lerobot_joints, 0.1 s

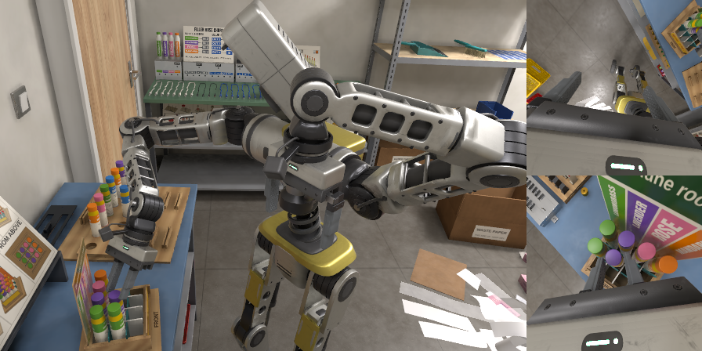R joints 79 46 -99 114 44 -60 65, 492 -131 149, 54 17 -82, 30 -95 1, 33. L joints -15 131 50 106 -42 102 -135, 321 246 493, 0 0 -100, 0 -100 0, 110. Torso joints 477. Base. Camera 719 570 865, -60 -62 -50, -74 67 6
{"right_j1.pos": 79.0, "right_j2.pos": 46.2, "right_j3.pos": -99.0, "right_j4.pos": 114.3, "right_j5.pos": 43.9, "right_j6.pos": -59.5, "right_j7.pos": 64.6, "right_grip.pos": 30, "left_j1.pos": -14.6, "left_j2.pos": 131.5, "left_j3.pos": 50.2, "left_j4.pos": 106.2, "left_j5.pos": -42.2, "left_j6.pos": 101.6, "left_j7.pos": -134.5, "left_grip.pos": 100, "t1.pos": 476.7, "forward.pos": 0.0, "left.pos": 0.0, "turn_left.pos": 0.0}

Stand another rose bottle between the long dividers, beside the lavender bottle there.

{"right_j1.pos": 81.8, "right_j2.pos": 50.3, "right_j3.pos": -97.6, "right_j4.pos": 119.1, "right_j5.pos": 47.3, "right_j6.pos": -61.7, "right_j7.pos": 62.9, "right_grip.pos": 37, "left_j1.pos": -14.6, "left_j2.pos": 131.5, "left_j3.pos": 50.3, "left_j4.pos": 106.2, "left_j5.pos": -42.2, "left_j6.pos": 101.6, "left_j7.pos": -134.5, "left_grip.pos": 100, "t1.pos": 476.7, "forward.pos": 0.0, "left.pos": -0.1, "turn_left.pos": 0.0}
